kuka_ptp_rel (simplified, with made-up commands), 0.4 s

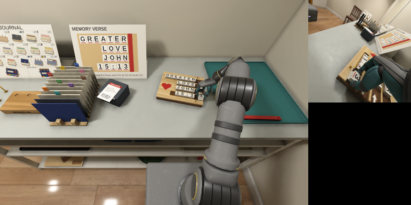R joints 13 48 -18 71 47 85 -114, 506 -90 49, -15 3 -99, 24 97 0, 12, tips 13 21 104, 13 54 105, 6 37 53. Torso joints 450. Base. Head 0 53. Camera 15 158 634, 61 0 -79, 0 -100 0

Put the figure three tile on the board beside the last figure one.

PTP_REL {A1 -0.28, A2 -3.74, A3 0.46, A4 6.46, A5 1.14, A6 -6.32, A7 -5.57}
GRIP(0.0)
